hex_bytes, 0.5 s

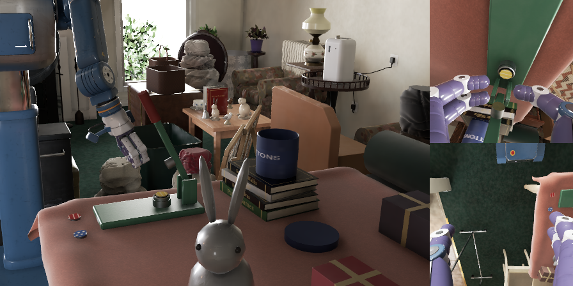R -671 70 1094, 0 100 0, 92 0 39, 126, tips 0 -75 146, 12 74 147, -12 74 147. L -186 433 1214, 39 92 3, -47 17 87, 29, tips 0 24 130, 12 -22 131, -12 -22 131. Camera 572, 0 29 96, 100 -1 0

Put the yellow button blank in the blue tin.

800800800800800800000800800800800800800800800800764857B6C8B37CBABBC63800800800800800800800800800
